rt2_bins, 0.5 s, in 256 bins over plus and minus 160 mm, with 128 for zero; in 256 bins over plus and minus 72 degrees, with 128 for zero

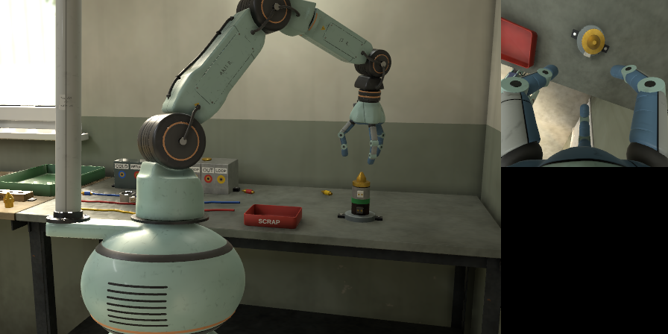R 378 -425 203, 11 5 -99, -21 -98 -7, 88, tips 0 -52 146, 45 26 146, -45 26 146. Base. Camera -1098 -354 422, 97 16 -17, 17 -99 0

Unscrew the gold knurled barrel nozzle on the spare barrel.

0 177 130 81 124 138 126 97 128 128 128 128 128 128 128 128 128 128 128 128
